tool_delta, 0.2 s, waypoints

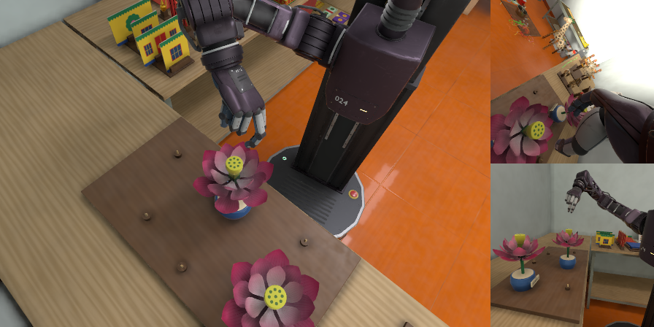R 3 420 319, -19 95 -23, 77 0 -64, 48, tips 13 9 104, 20 70 106, 6 70 105, -8 34 55, -18 33 50. Base. Camera 752, 3 86 52, 100 -4 0

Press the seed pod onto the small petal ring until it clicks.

done
